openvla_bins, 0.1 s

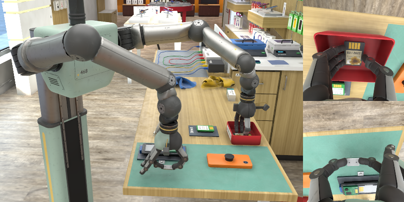R 55 232 1081, -1 93 36, -100 -2 4, 25, tips 0 -24 130, 23 86 142, 0 19 130, -23 86 142. L 398 136 1358, 1 93 36, -5 36 -93, 40, tips 0 30 145, 23 -28 147, 0 -28 146, -23 -28 146. Base. Camera 651, 0 -93 -37

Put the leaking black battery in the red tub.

128 128 128 128 128 128 20 128 128 128 128 128 128 128 128 128 128 128 128 128 128 128 128 128 128 88 128 128 128 128 128 128 128 128 128 128 128 128 128 128 128
